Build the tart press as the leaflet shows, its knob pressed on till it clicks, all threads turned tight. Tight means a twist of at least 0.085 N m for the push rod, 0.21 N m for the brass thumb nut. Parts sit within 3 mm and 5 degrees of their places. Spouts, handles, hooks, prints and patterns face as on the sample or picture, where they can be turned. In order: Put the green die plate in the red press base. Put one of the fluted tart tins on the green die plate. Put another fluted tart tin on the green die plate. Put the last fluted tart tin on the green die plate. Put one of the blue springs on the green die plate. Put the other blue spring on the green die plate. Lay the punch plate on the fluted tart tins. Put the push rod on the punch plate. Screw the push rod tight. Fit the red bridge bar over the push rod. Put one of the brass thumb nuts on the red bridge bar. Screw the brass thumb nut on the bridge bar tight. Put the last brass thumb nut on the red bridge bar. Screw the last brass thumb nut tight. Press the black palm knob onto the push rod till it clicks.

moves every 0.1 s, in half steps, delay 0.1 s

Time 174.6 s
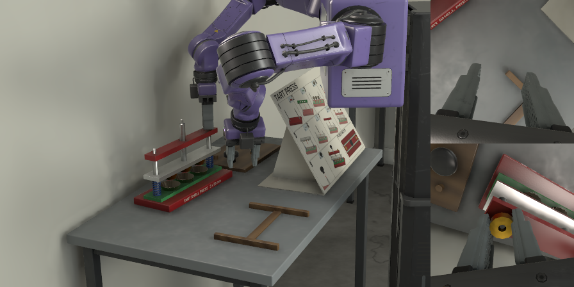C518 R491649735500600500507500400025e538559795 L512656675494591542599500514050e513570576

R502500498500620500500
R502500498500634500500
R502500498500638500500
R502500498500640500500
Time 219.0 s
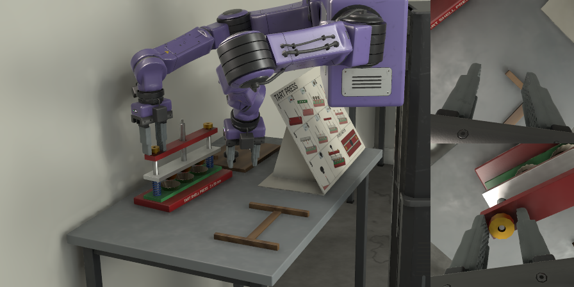C518 R457649685500600501576499565035e512580746 L512656675494591542599500514050e513570576

R500498500500364500500
R500500500500364500500
R500500500500364500500e501492504
R500500500500364500500
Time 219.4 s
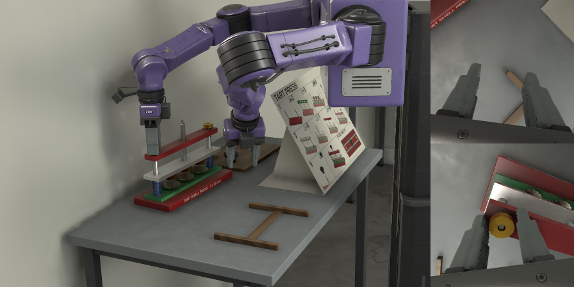C518 R457649685499600501494499600035e511577746 L512656675494591542599500514050e513570576

R500498500500364500500
R500498500500364500500
R500500500500364500500
R502500500500364498500
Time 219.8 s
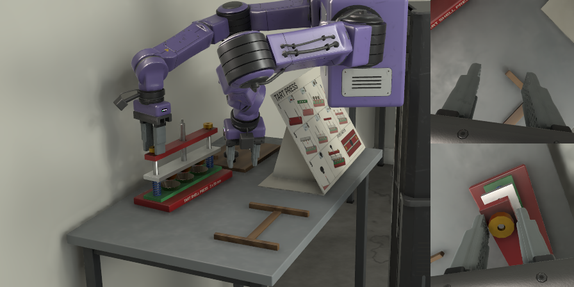C518 R457649685499600500423499564035e511575746 L512656675494591542599500514050e513570576

R500500500500362500500
R500500500500362500500
R500500500500364500500
R500498498500372500465
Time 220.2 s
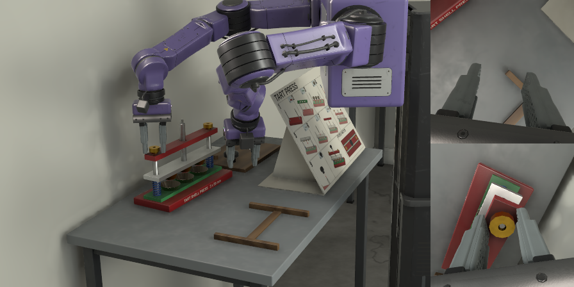C518 R457649685499600500401499486035e511573746 L512656675494591542599500514050e513570576

R500500500500408500500
R502500500500456498500
R502500500500526498500
R502500500500584500500
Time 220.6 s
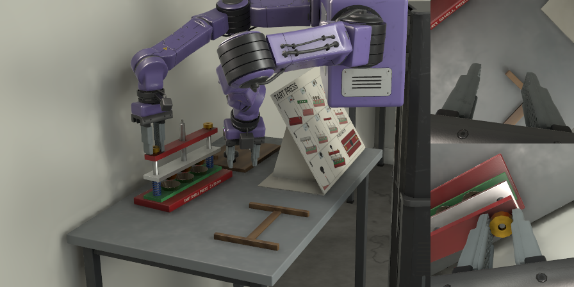C518 R457649685499600499426499433025e511572745 L512656675494591542599500514050e513570576

R502500500500622500500
R502500500500634500500
R500500500500638500500e500518502
R500500500500638500500
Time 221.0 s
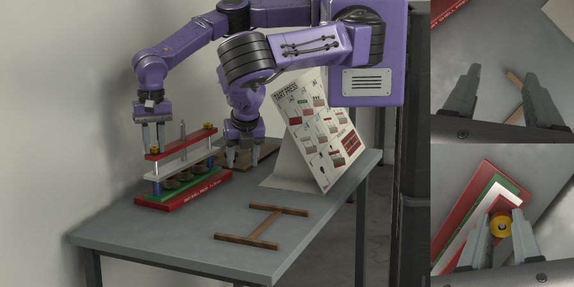C518 R457649685499600500403499477025e511573746 L512656675494591542599500514050e513570576

R500500500500638500500
R500500500500638500500
R500500500500638500500
R498500500500638500500
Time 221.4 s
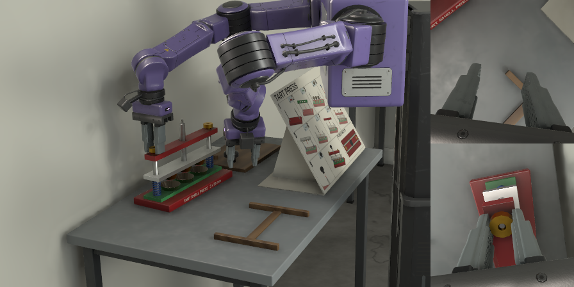C518 R457649685499600500423499564025e511576746 L512656675494591542599500514050e513570576

R498500500500636500500
R498500500500636500500
R498500502500638500500
R498500502500638500500
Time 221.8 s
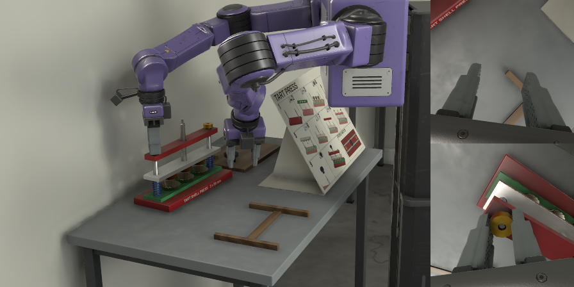C518 R457649685499600501495499600025e512578746 L512656675494591542599500514050e513570576

R498500502500638500500
R498500502500638500500
R498500502500638500500
R500500502500638500500e504524501
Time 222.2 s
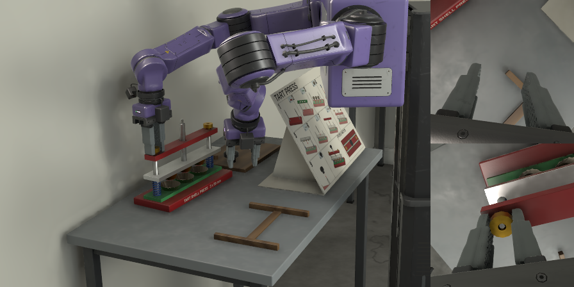C518 R457649684500600501570499571025e512581746 L512656675494591542599500514050e513570576

R501500504500638500500
R501500504500638500500
R501500504500640498500
R502500500500634498500
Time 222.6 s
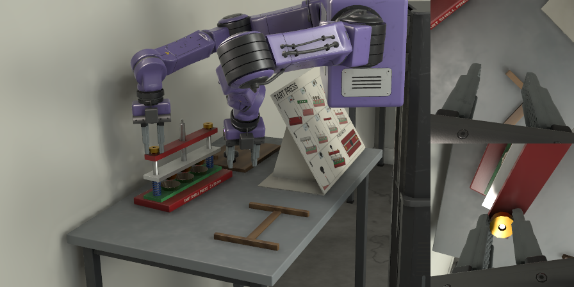C518 R457649685500600501600500499027e513584747 L512656675494591542599500514050e513570576

R500500498500596500500
R500500498500552500500
hold
hold
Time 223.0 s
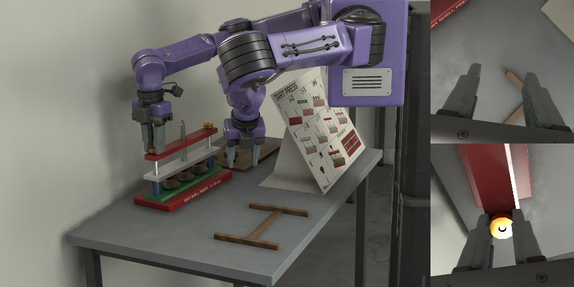C518 R457649685501600500581500441025e513587746 L512656675494591542599500514050e513570576

hold
R500500500500500500515
hold
hold
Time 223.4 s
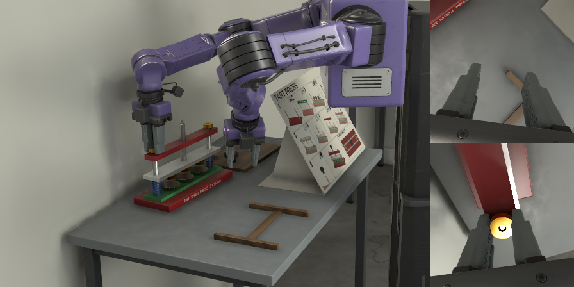C518 R457649685501600500580499440030e513587746 L512656675494591542599500514050e513570576

hold
R500496500
R500484500
R502464502500496500500
R505440507504484497500
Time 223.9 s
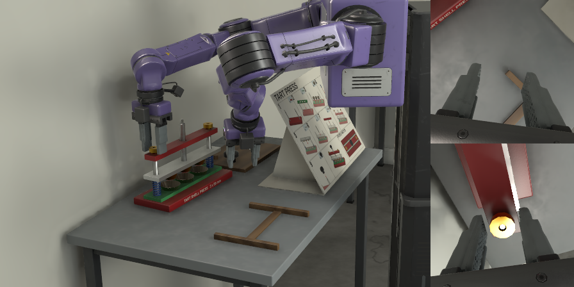C518 R457649685501600500580499440040e513587746 L512656675494591542599500514050e513570576

R510422517505470495500
R523420533509458495500
R535426552509452495500
R553444578511446494500
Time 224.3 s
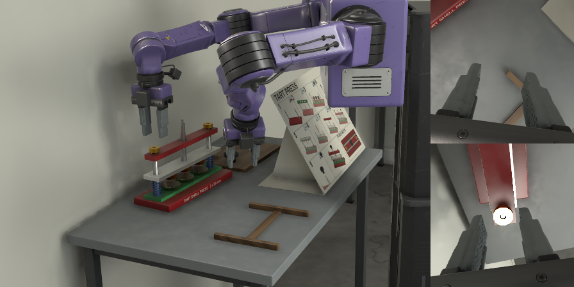C518 R458637687502600503588500452040e512579749 L512656675494591542599500514050e513570576

R566460598514442496500
R576482615516436496500
R581500622516432498524
R584512626518432498500
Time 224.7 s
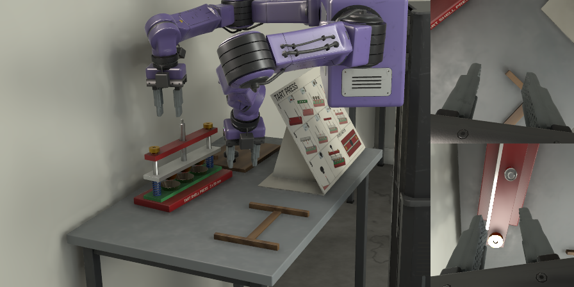C518 R468629702501599511599501485040e516571765 L512656675494591542599500514050e513570576

R584518626518430500500
R582520626518430502500
R581522624517430504500
R579526623515432504500
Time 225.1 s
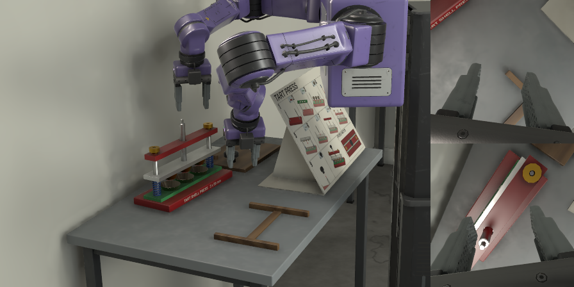C518 R482631724494598520597501526064e527567785 L512656675494591542599500514050e513570576

R579532621515432506500
R574546613515432508500
R568564604513432510500
R556588585512432511500
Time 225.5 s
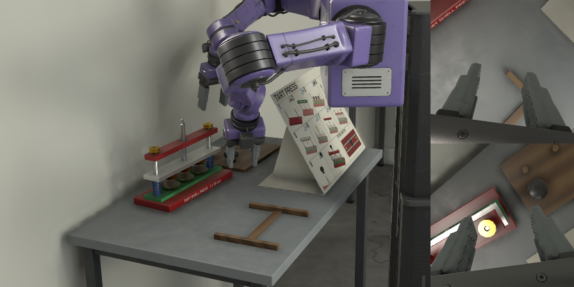C518 R496637745481595524578500563064e548566803 L512656675494591542599500514050e513570576

R545604567510434511500
R530610544508438511500
R520606528508444511500
R510590513505456509500
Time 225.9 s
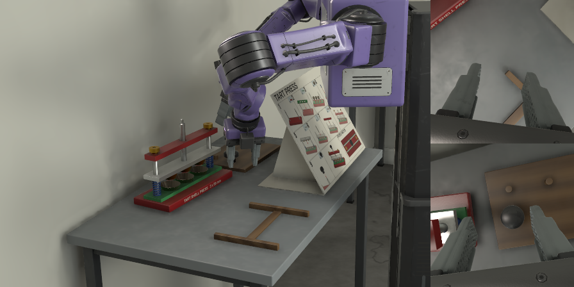C518 R503651757467593519551500586064e570573811 L512655675494591542599500514050e513570576

R503568504503468508500
R500538500501482506500
R500518500
hold
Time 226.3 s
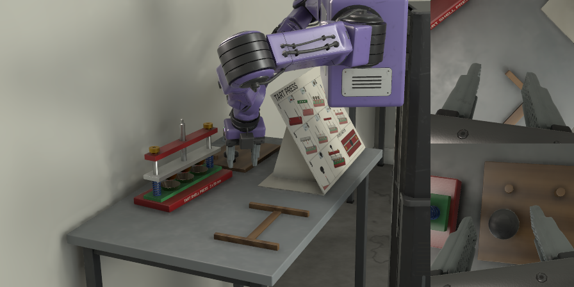C518 R505666760458590512527499596064e572575811 L512656675494591542599500514050e513570576

hold
hold
R500516498
R501536496e479514495
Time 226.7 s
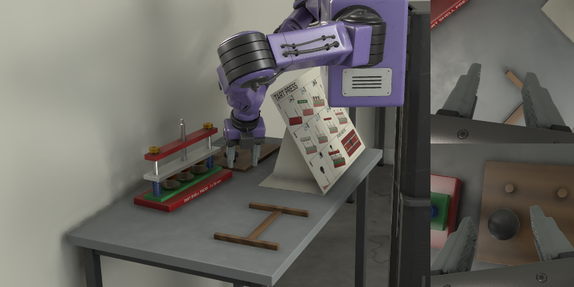C518 R505667760457590511525500597064e573575811 L512656675494591542599500514050e513570576

R501554496
R500560498
R500554500
R500544500
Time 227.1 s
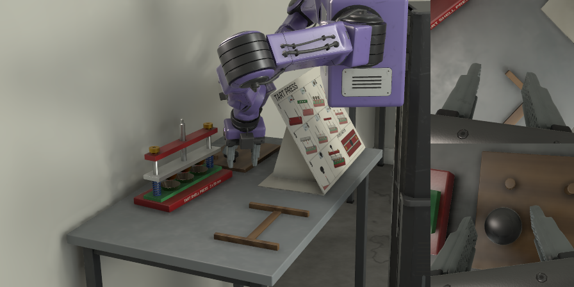C518 R505676759457590512525500597064e568578810 L512656675494591542599500514050e513570576

R502526498
hold
hold
R500500500500498500460
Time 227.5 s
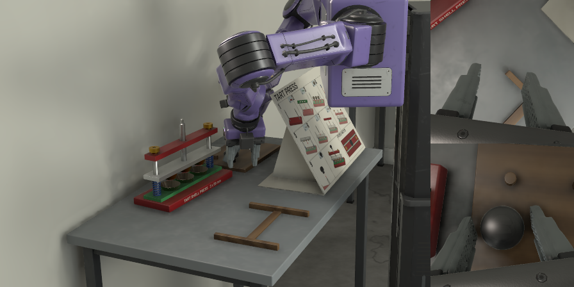C518 R505681759457590511525500597064e564580809 L512656675494591542599500514050e513570576

R500500500500498500460
R500500502500500500460
R500500502500500500490
R500500500500500500490
R500500500500500500490
hold
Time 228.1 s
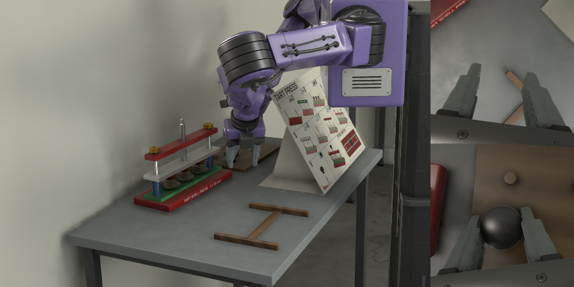C518 R505681759457590511525500597044e565580809 L512656675494591542599500514050e513570576

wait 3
R498480500500498500500
R498458498500496500500
R497430496500492500500
R497410492500488500500
R492392485500484500500
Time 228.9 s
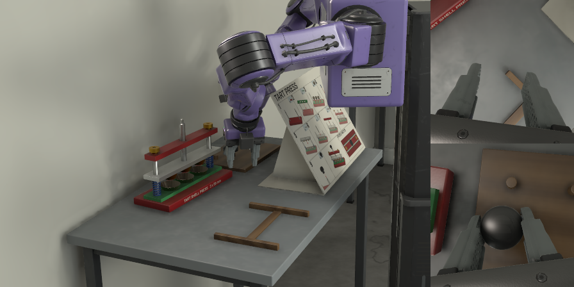C518 R505675759457590510523500597044e568578810 L512656675494591542599500514050e513570576

R484380474500480500500
R477378463500480500500
R467382452500478500500
R457392439500478500500
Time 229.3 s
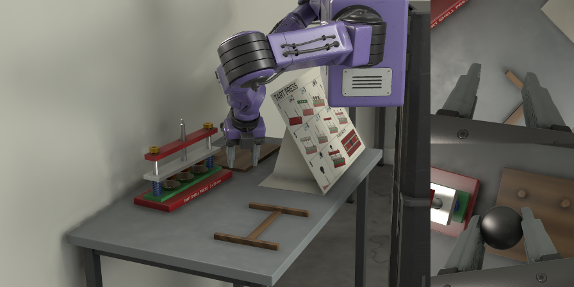C518 R503655755456590505512500599044e577574812 L512656675494591542599500514050e513570576

R450400426500478500500
R444414415500480500500
R439424407500480500500e393468470
R434436402500478500500e387468459
